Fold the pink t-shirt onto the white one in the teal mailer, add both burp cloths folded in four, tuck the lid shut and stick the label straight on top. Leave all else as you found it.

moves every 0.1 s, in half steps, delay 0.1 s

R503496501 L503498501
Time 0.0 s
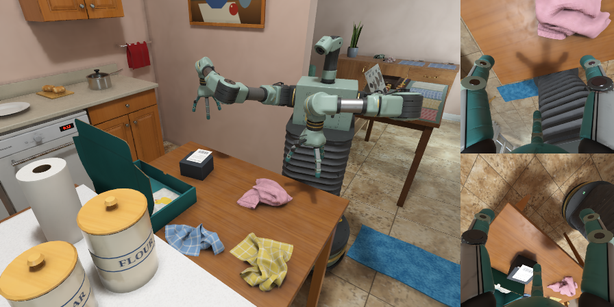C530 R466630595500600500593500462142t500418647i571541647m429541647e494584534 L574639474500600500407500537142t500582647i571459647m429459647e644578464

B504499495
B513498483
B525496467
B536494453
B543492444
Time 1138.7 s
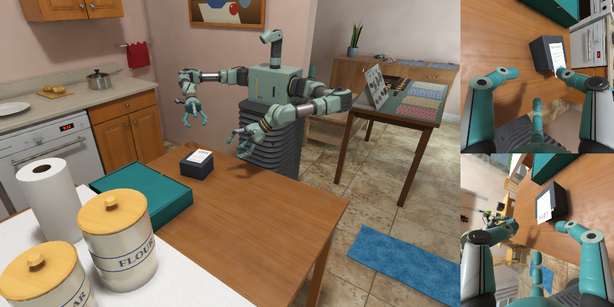C530 R456631565524540412495591540069t500457647i537521647m463522647e427606687 L503641510425566501434425502069t500543646i537479646m463479646e615594527

R606450471461472479500e503524456
R602442471457476477500e504530453
R592436474455482473500e507530452
R580432473453492470500e506532450
R565434474455500469500e509534446
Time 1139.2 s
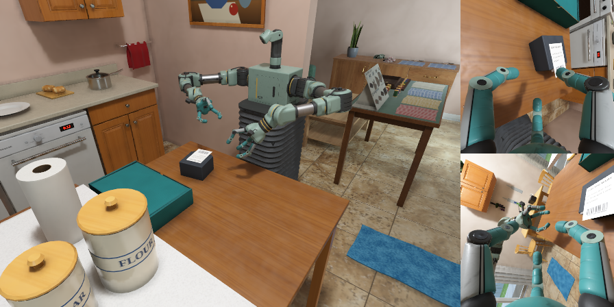C530 R476620558544510411505599513069t500457647i537521647m463522647e428609679 L503641510425566501434425502069t500543646i537479646m463479646e615594527

R546438472457510468500e511540445
R529448472462520468500e513548446
R510462470467530470500e515546445
R491480469477538471500e518548446
R480500470486544476500e519544448
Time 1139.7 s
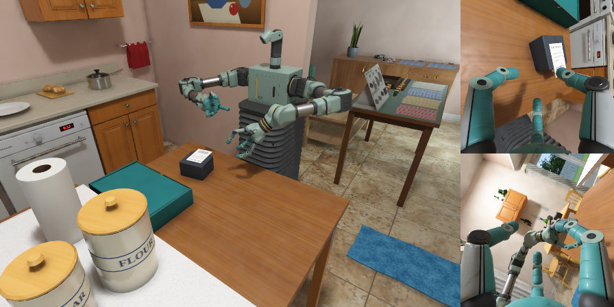C530 R483608552532475409525595483069t500457647i537521647m463522647e430616668 L503641510425566501434425502069t500543646i537479646m463479646e615594527

R472520471496548482500e521544449
R468540476505552488500e524544450
R468558480516552492500e524544454
R470570486523550497500e525542456
R476582492530548501500
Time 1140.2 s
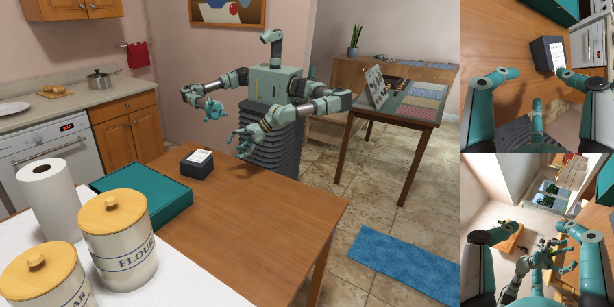C530 R476615546497474403528593474069t500457647i537521647m463522647e434625659 L503641510425566501434425502069t500543646i537479646m463479646e615594527

R483588497535542507500
R489588505538538510500
R494584510540532513500
R499578516538526514500
R504570516537522515500
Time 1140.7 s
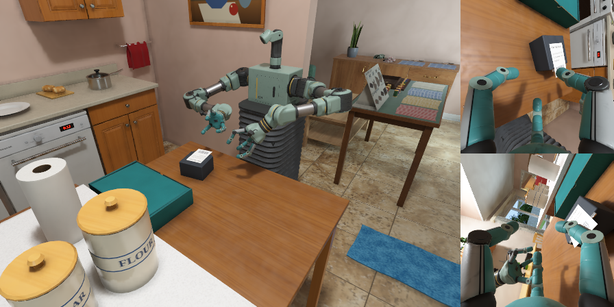C530 R472633545471497404517598492069t500457647i537521647m463522647e438632651 L503641510425566501434425502069t500543646i537479646m463479646e615594527

R504562518534516514500e518526482
R506550517530512512500
R505540515525510510500
R504528513518506509500
R504516509512504505500
